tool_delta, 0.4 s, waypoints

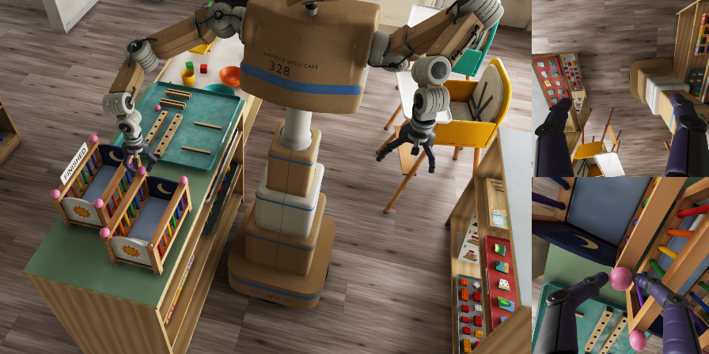R -405 1251 1097, 0 100 0, -99 0 -15, 31, tips 0 -24 145, 0 24 146. L 436 955 884, 0 100 0, -96 0 27, 126, tips 0 75 146, 0 -74 147. Base. Camera 1439, 3 76 65, 100 -4 0

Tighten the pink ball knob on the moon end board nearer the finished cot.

R500501499499500471501t500500500i500500500 L500500500500500500500 B500500500
